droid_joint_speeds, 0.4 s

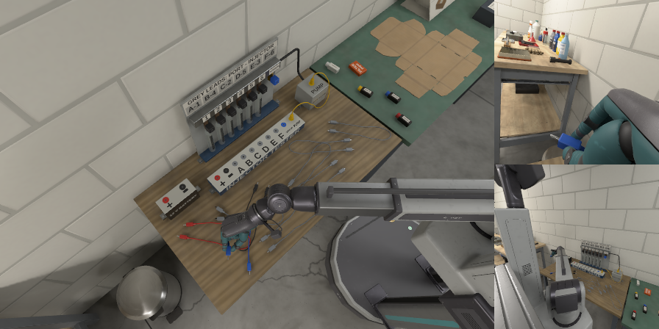R joints -58 86 171 41 -41 -18, 368 735 1015, -32 41 -86, 45 86 24, 0, tips 16 41 122, 16 65 123, 7 33 72, -8 29 64, -17 31 57. Torso joints 696. Base. Camera 199 753 1949, 38 -20 -90, -50 -87 -2

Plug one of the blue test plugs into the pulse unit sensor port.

[0.04, 0.33, -0.032, 0.00, 0.00, -0.01, 1.00, 0.000, 0.006, -0.002, 0.000, -0.007, -0.001, 0.000, 0.000, 0.000, 0.000, 0.000, 0.000, 0.000, 0.000, 0.000, 0.000, 0.000, 0.000, 0.000]
